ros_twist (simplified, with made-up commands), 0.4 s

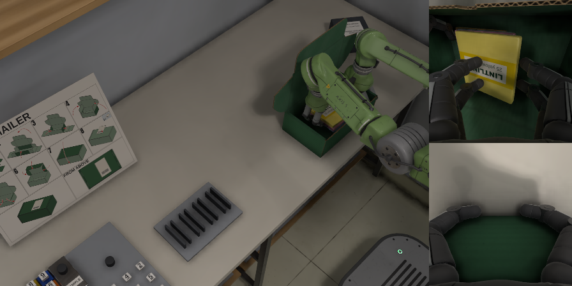R 530 -124 0, 1 1 -100, -100 -3 -1, 48, tips 19 -32 131, 18 32 131, -18 33 130, -18 -32 131. L 531 32 69, 0 -35 -94, -1 94 -35, 52, tips 19 34 146, 18 -34 146, -18 -34 146, -18 34 146. Base. Camera 23 961 1237, 44 -41 -80, -68 -73 0

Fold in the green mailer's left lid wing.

right_twist: {linear: {x: 0.000, y: 0.000, z: 0.000}, angular: {x: 0.00, y: 0.00, z: 0.00}}
right_gripper: {position: 0.048}
right_thumb: {thumb_x: 0.000, thumb_y: 0.000, thumb_z: 0.000}
right_index: {index_x: 0.000, index_y: 0.000, index_z: 0.000}
right_middle: {middle_x: 0.000, middle_y: 0.000, middle_z: 0.000}
right_ring: {ring_x: 0.000, ring_y: 0.000, ring_z: 0.000}
left_twist: {linear: {x: -0.003, y: 0.024, z: 0.028}, angular: {x: 0.06, y: 0.00, z: 0.00}}
left_gripper: {position: 0.052}
left_thumb: {thumb_x: 0.000, thumb_y: 0.000, thumb_z: 0.000}
left_index: {index_x: 0.000, index_y: 0.000, index_z: 0.000}
left_middle: {middle_x: 0.000, middle_y: 0.000, middle_z: 0.000}
left_ring: {ring_x: 0.000, ring_y: 0.000, ring_z: 0.000}
cmd_vel: {linear: {x: 0.000, y: 0.000}, angular: {z: 0.000}}
